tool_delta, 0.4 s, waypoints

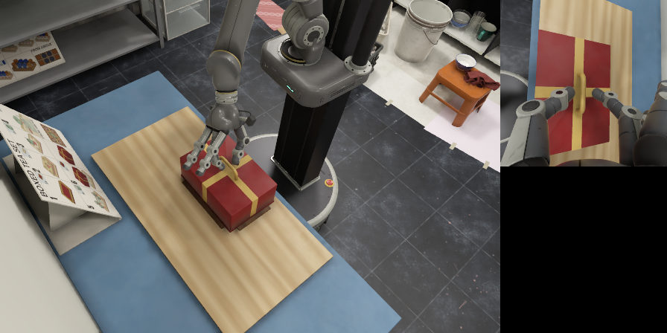R 8 931 686, 7 85 -52, -74 -31 -60, 30, tips 0 -28 176, 30 125 157, 0 25 178, -30 123 158. Camera 1909, 6 81 58, 100 -8 0

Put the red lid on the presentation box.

R526519449500500500519t500490500i500500500m500510500r500502499
